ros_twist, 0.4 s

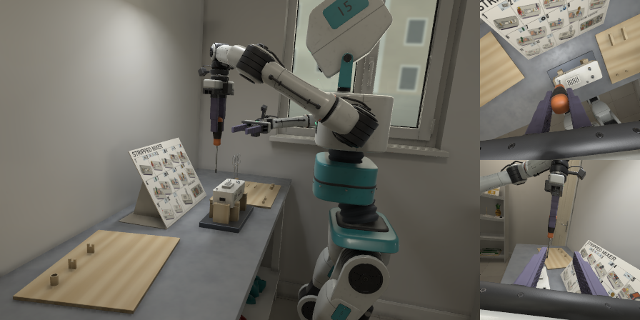R 453 -226 329, 30 95 -6, 95 -30 1, 55. L 490 17 357, 0 -1 -100, -31 -95 1, 29. Base. Camera 167 1175 486, 19 -96 -20, -98 -21 6

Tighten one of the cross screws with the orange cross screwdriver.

right_twist: {linear: {x: 0.000, y: 0.000, z: 0.000}, angular: {x: 0.00, y: 0.00, z: 0.00}}
right_gripper: {position: 0.055}
left_twist: {linear: {x: -0.010, y: 0.012, z: -0.016}, angular: {x: 0.00, y: -0.02, z: 1.28}}
left_gripper: {position: 0.000}
cmd_vel: {linear: {x: 0.000, y: 0.000}, angular: {z: 0.000}}
